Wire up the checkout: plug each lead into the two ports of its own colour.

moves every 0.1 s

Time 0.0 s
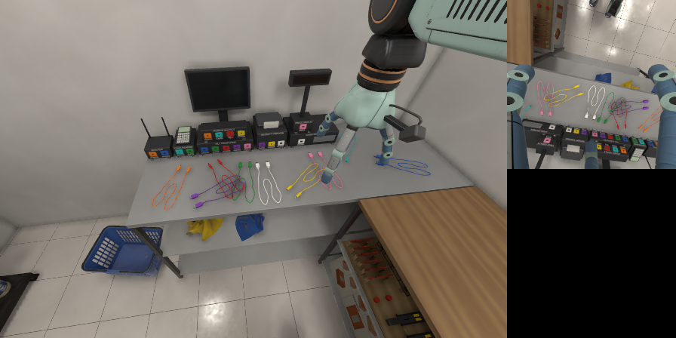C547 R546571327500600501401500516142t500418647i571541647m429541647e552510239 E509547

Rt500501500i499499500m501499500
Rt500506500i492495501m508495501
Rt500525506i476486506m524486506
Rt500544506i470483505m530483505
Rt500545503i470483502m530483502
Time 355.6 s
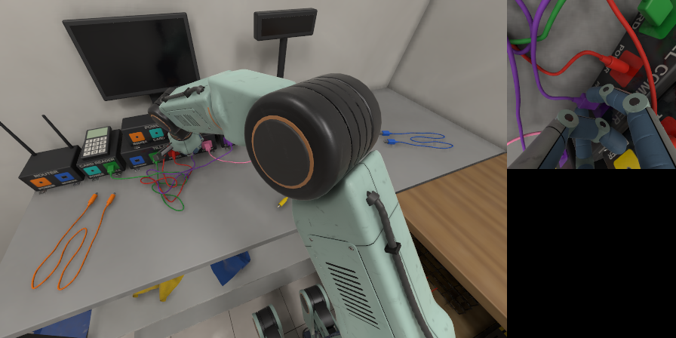C547 R444612378485586548472450582023t500528602i513494642m486493642e512532290 E479547

R498498505502500501500
R499497506
R499500506502500500500
R500503507
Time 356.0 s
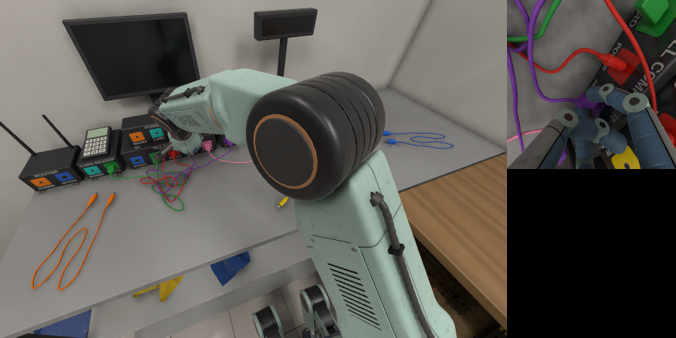C547 R444611378484585550472448580023t500528603i514494642m486493642e513531290 E479547

R499503506501500501500
R498503504
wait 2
R499501504
hold
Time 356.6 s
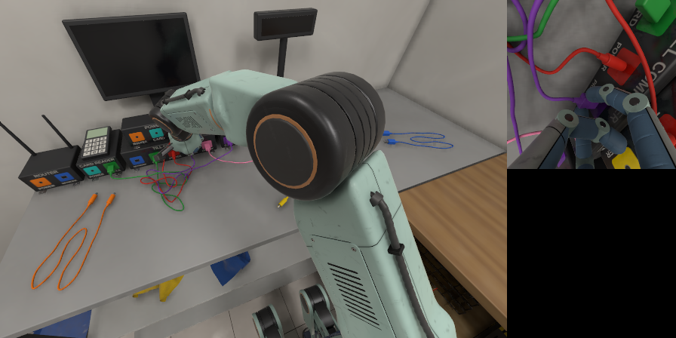C547 R444612378483585550472447580023t500528602i514494642m486493642e513531290 E479547

hold
R499501502
R500501500
R500501499
R501501498
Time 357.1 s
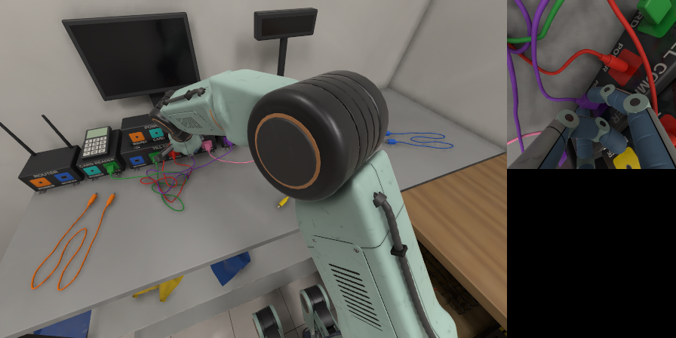C547 R444612377484585550472447580022t500528603i514496643m486496643e513531289 E479547

R501500497
R501500497
hold
hold
hold
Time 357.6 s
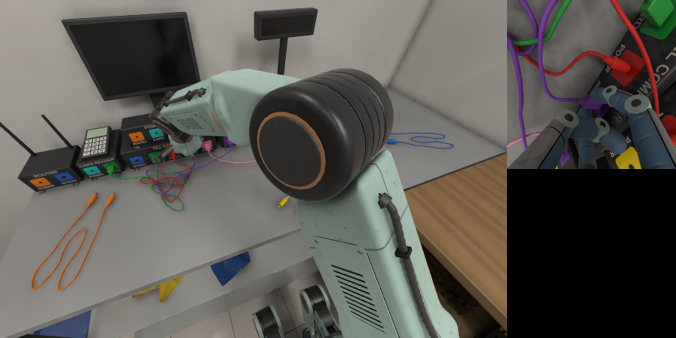C547 R444612376483585550472447580021t500528602i514499644m486499644e514530288 E479547

Ri512507498m489507498
Rm488507498
Ri512507497m488507497
Ri512508500m487509500
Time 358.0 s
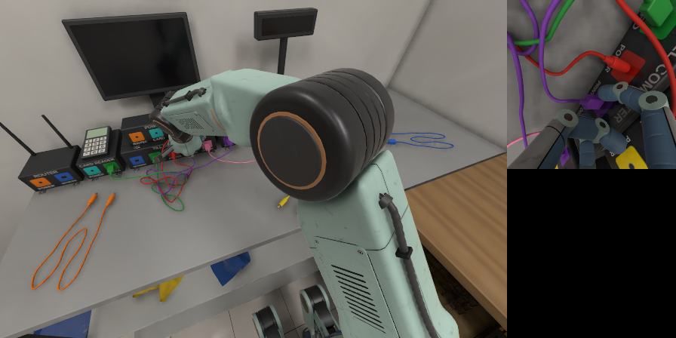C547 R444612376483585550473447580036t500528602i524505641m476505641e514530288 E479547

Ri503507503m497506503
Ri498505505m503505505
Ri495503504m506502504
Rm506501502
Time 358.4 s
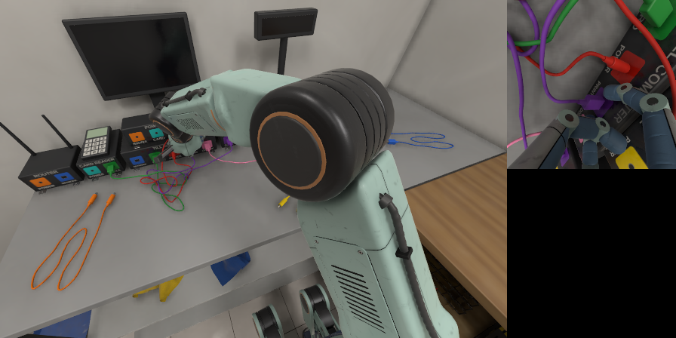C547 R444612376483585550472447580038t500528602i524511646m476512646e514530288 E479547

Ri497501501
hold
hold
R502494496i499501500
R506487491
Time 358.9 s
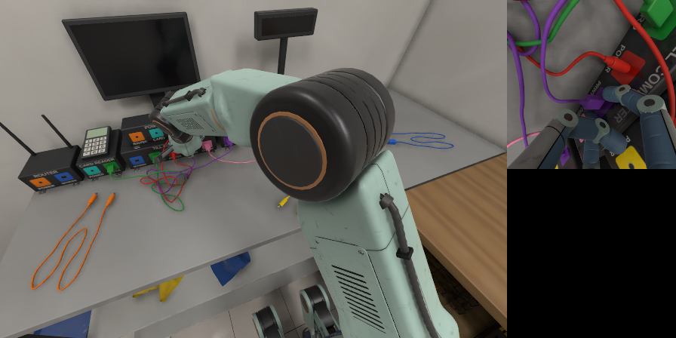C547 R445611376484585550472447580036t500528602i522512647m478512647e514529287 E479547

R517480482497500499500
R528475474495500499500
R538476469493500498500
R545479468492500497500
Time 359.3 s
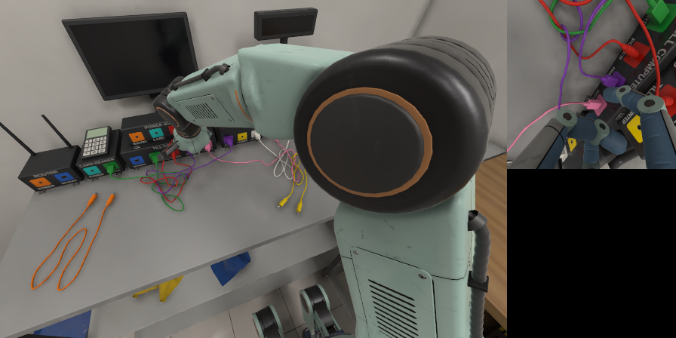C547 R455602366485588546471452583036t500528602i522512647m479512647e524521279 E479547

R551483474491500497500
R555486483491500497500
R558490495491500497500
R561494506491499497500
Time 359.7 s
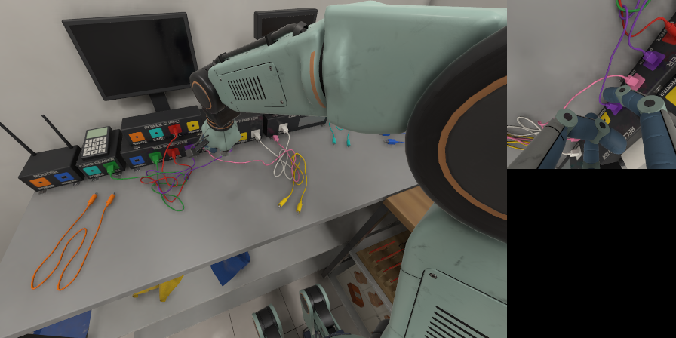C547 R479596358488593535470463588036t500528602i522512647m479512647e536514269 E479547

R560497516491499496500
R557498523492500496500
R553498532492500497500
R548498538492500497500
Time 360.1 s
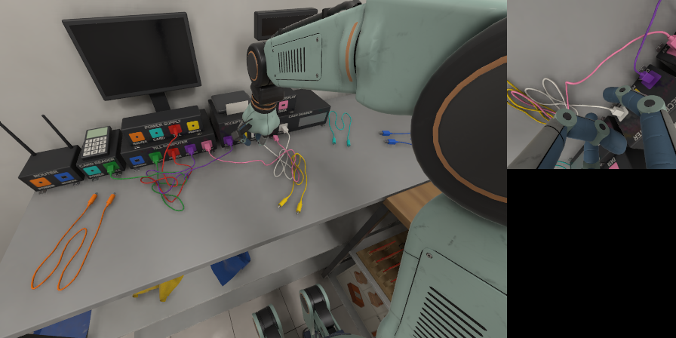C547 R501595365491597524467474591036t500528602i522512647m479512647e538515273 E479547

R541498544492500496500
R535497547493500496500
R525497543494500497500
R517497536496500498500
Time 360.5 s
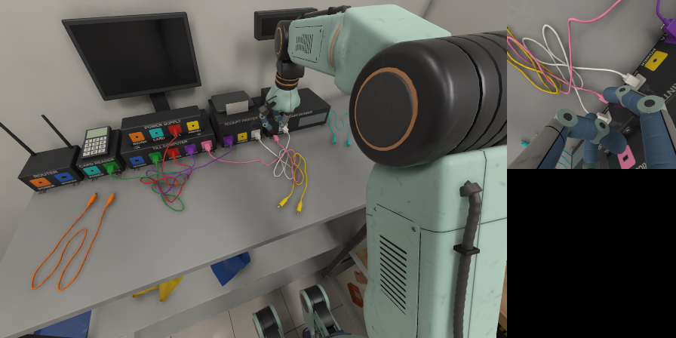C547 R519593385495599511466488593036t500528602i522512647m479512647e537525292 E479547

R510498525
R505499515
R502499507500500500500
hold
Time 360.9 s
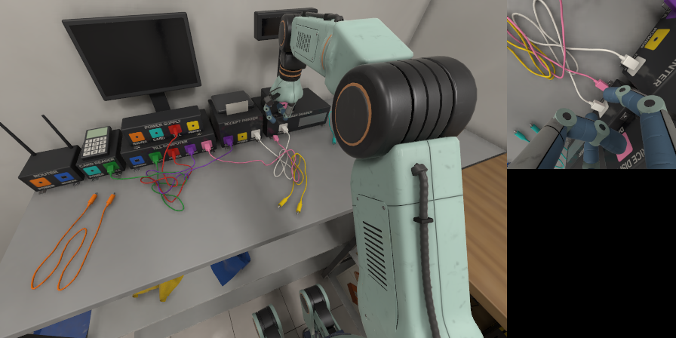C547 R522593392496599510466490593036t500528602i522512647m479512647e537531301 E479547

hold
R500500499
hold
R500503501502502500500
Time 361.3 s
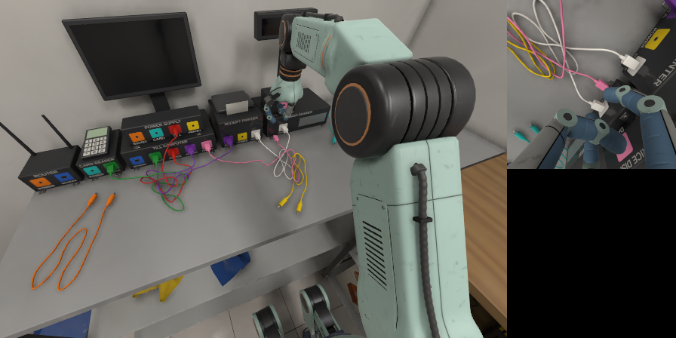C547 R522593392496599510466490593036t500528602i522512647m479512647e537531301 E479547

R500508502504504501500
R500515503507509502500
R501522504510514502500
R500525505512516502500
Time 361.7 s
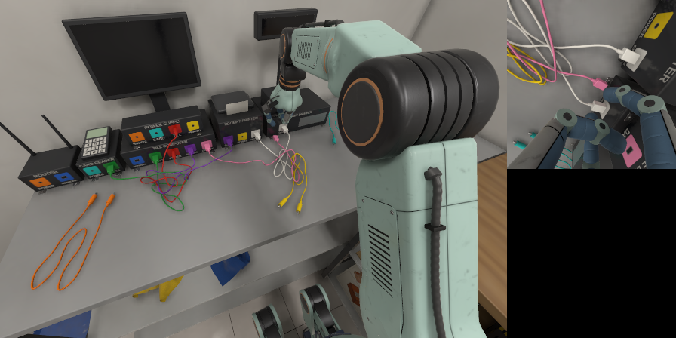C547 R522599394496598520478480596036t500528602i522512647m479512647e538528296 E479547

R500526505513517502500
R500523504512515501500
R499519503509512500500
R500512502506508500500
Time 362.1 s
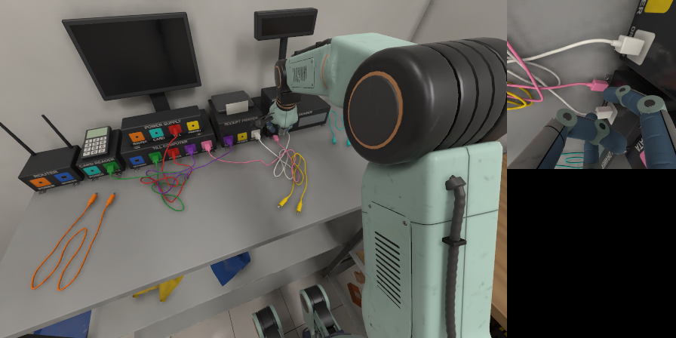C547 R522609397501593536500464593036t500528602i522512647m479512647e537525292 E479547

R500508502504504500500
hold
hold
hold
Ri496498500m503499500
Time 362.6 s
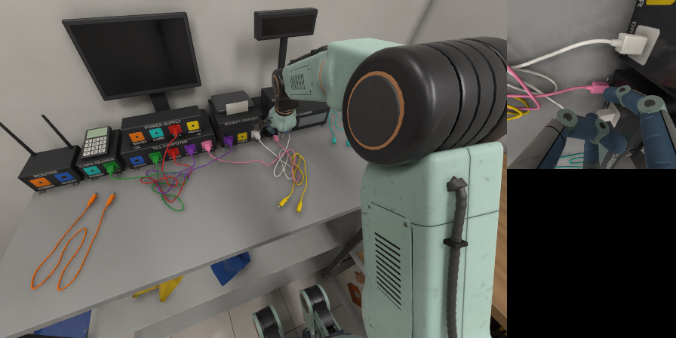C547 R522611397502592540504460592036t500528602i522512647m479512647e537525292 E479547

hold
hold
Ri499499500
hold
hold
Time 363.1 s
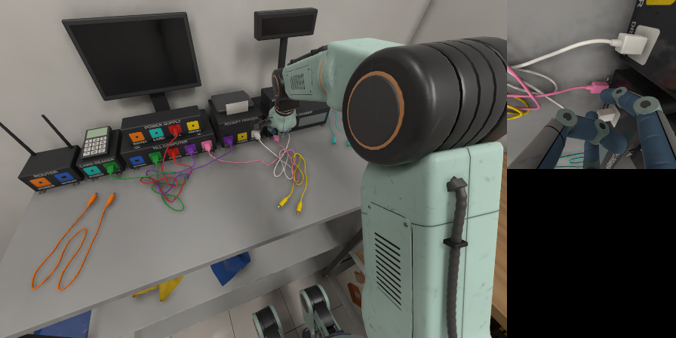C547 R522611397502592539503460592031t500528602i518510647m481511646e537525292 E479547

hold
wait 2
R500502500
R499504501
R499506503
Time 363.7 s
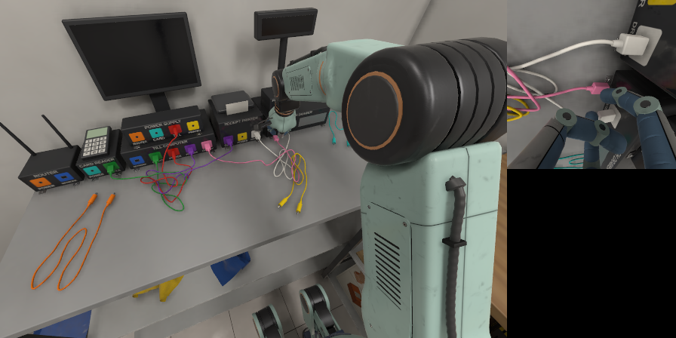C547 R522611397502592539503461592031t500528602i518510647m481511646e536525292 E479547

R498508504500499500500
R498508504
R499507503
R499506502
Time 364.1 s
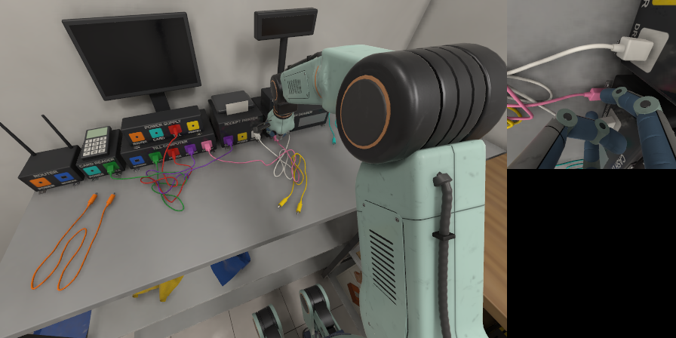C547 R521615399502592539503461592031t500528602i518510647m481511646e536527295 E479547

R499504502500499500500
hold
hold
hold
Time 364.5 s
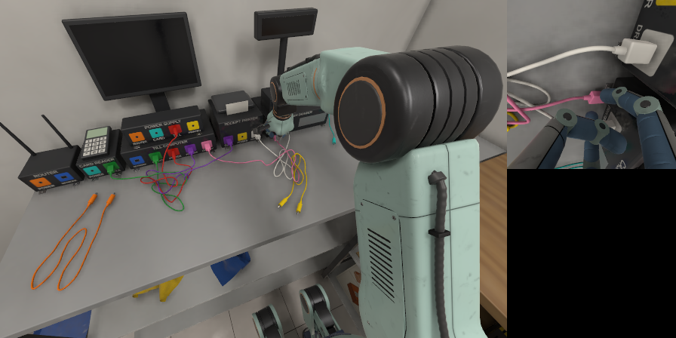C547 R521616399501592539502461592031t500528602i518510647m481511646e536527295 E479547

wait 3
R500501500
R500503500
R500505500
R500506500
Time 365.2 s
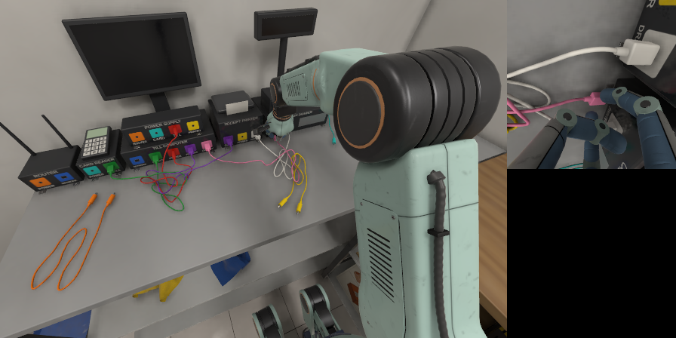C547 R521617400501592539502461592031t500528602i518510647m482511646e536528296 E479547

R500506499m500499500
R500500500
Rm499500501
Rm499501502
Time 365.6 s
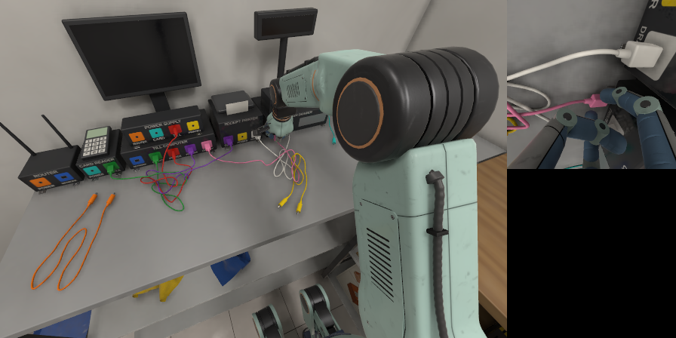C547 R521617399501592540502460592030t500528602i518510647m482510646e536528296 E479547

Rm499501501
hold
Rm500501499
R501500500
R501499500m500502498
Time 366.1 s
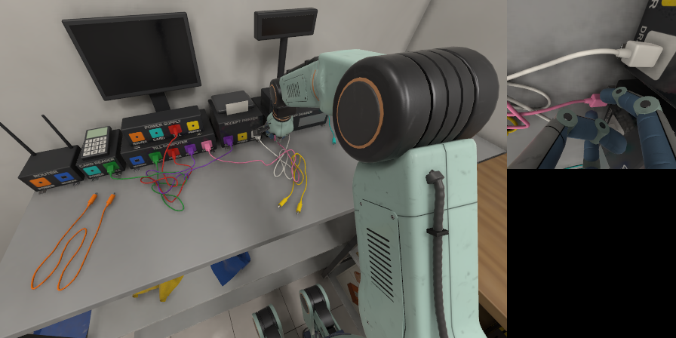C547 R521617399501592539502461592030t500528602i518510647m483510646e536528296 E479547

Rm499502499
R500499500m497502500
Rm496501502
Rm496500503
Rm496499504
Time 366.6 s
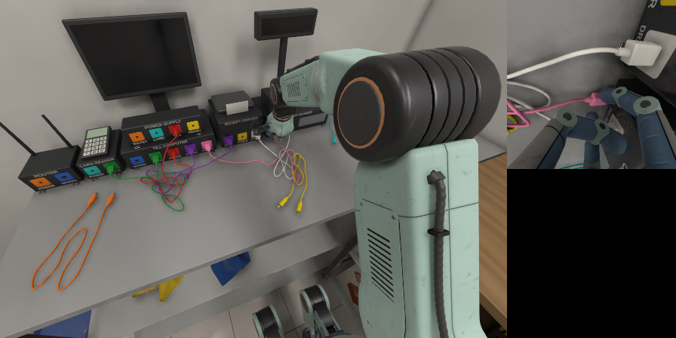C547 R521617399501592539502460592031t500528602i518510647m481512647e536528296 E479547

Rm497498503
R500501498m499497502
R500501496m501498499
R499500495m503499498
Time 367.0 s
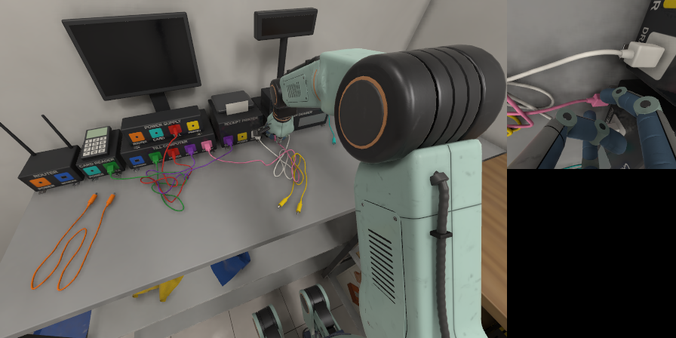C547 R521617398501592539502461592031t500528602i518510647m480509649e536527295 E479547

R498500494m502501498
R499501494
R499501495m500502499
R499501497
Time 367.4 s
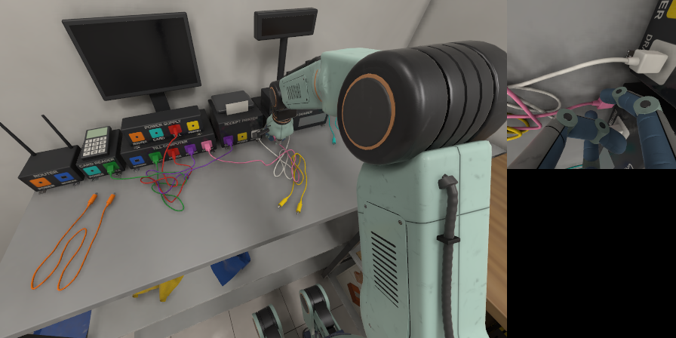C547 R520617396501592539502461592031t500528602i518510647m482510647e536526293 E479547

R500503499
R500504500
R500505500
R500504499
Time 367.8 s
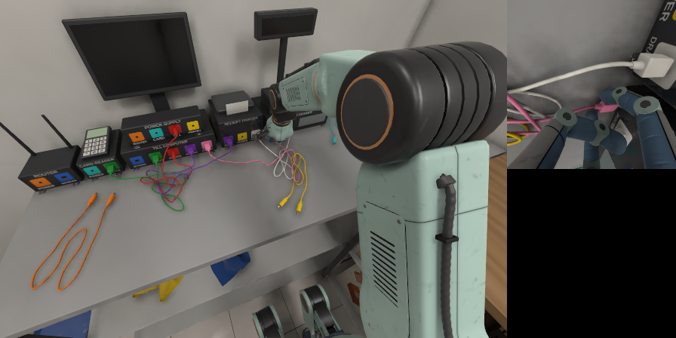C547 R520619396501592539502461592031t500528602i518510647m482511646e536526294 E479547

R500504500
R500504500
R500503500
R500500500
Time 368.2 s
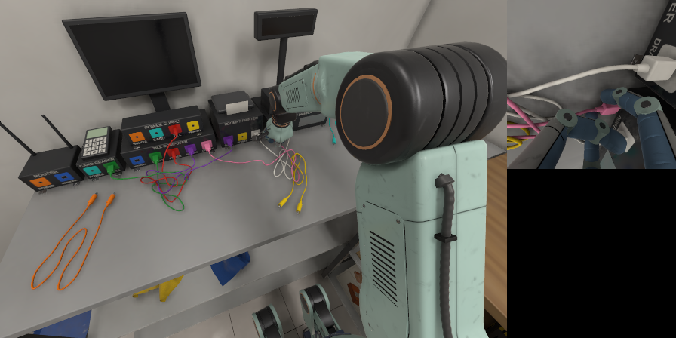C547 R520620396501592540502460592031t500528602i518511646m482511647e536526294 E479547

hold
hold
hold
hold
hold
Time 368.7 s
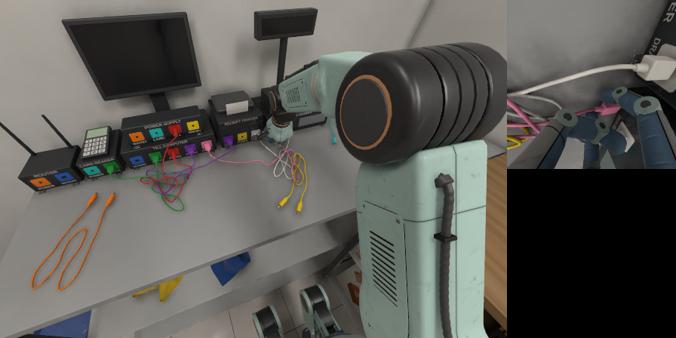C547 R520620396501592539502461592031t500528602i518511647m482511647e536526294 E479547

R499500500500501500500
R498500500499502500500i499499500
R495500500499503500500
R493500499499505500500i499500500
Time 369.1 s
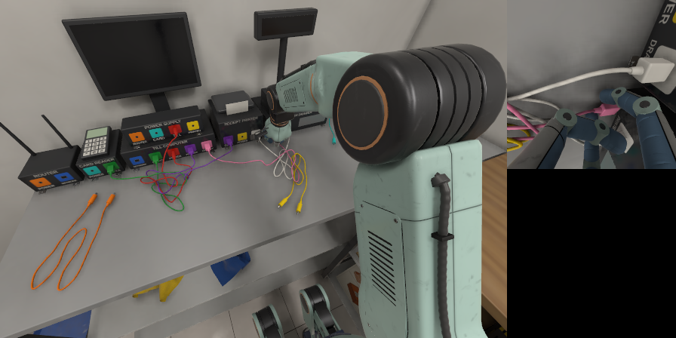C547 R519620396502592538505461592030t500528602i517510646m482511647e535527294 E479547

R493500499499505501500i501501500
R494500500499504501500i502501500
R496500500
R497500500500501500500i501500500
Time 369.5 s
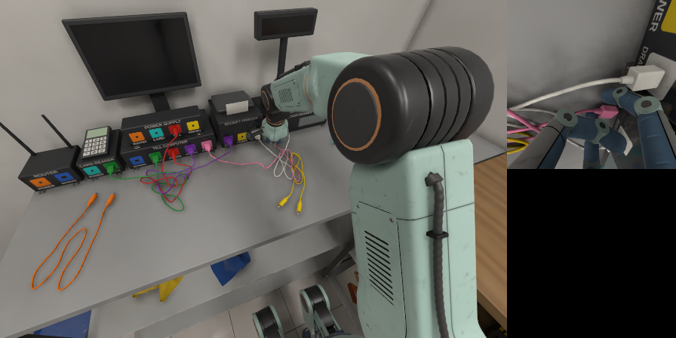C547 R517620395504593537510463592031t500528602i519511646m481511647e534527295 E479547

R499500500500501500500
Ri499500500
hold
Rm501499500
hold
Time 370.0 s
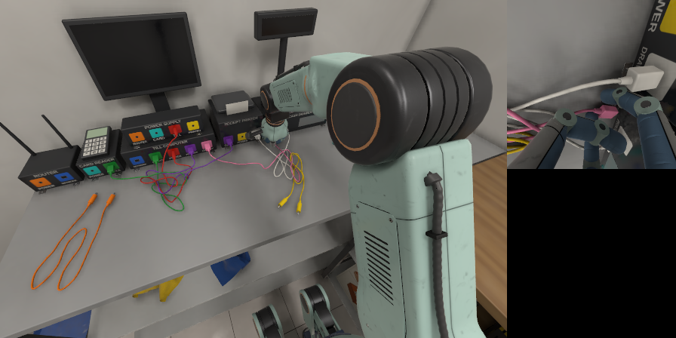C547 R516620395504593537511463592031t500528602i518511646m482511647e534528295 E479547

R502500500
R504500501
R505500501502498499500
R505500501504496499500
